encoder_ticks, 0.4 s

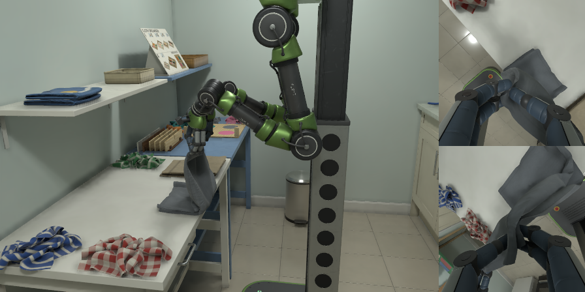R joints -31 -17 135 25 -56 164, 373 46 1065, 20 41 -89, -61 -66 -44, 0, tips 0 -5 141, 12 12 146, -12 11 145. L joints 3 -23 147 28 -85 138, 358 183 1060, 17 0 -99, 71 -69 12, 0, tips 0 5 141, 12 -9 145, -12 -5 143. Torso joints 728. Base. Camera -9 1448 1451, 20 -94 -28, -98 -20 -3
1691,1857,3588,2331,1406,3911,0,0,-5,141,12,12,146,-12,11,145,2083,1790,3718,2372,1077,3620,0,0,5,141,12,-9,145,-12,-5,143,728,0,0,2048

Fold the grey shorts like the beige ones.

1690,1855,3591,2330,1406,3912,0,0,12,132,12,-5,137,-12,-5,138,2083,1788,3720,2372,1078,3620,0,0,-10,133,12,8,137,-12,6,138,728,1,0,2048
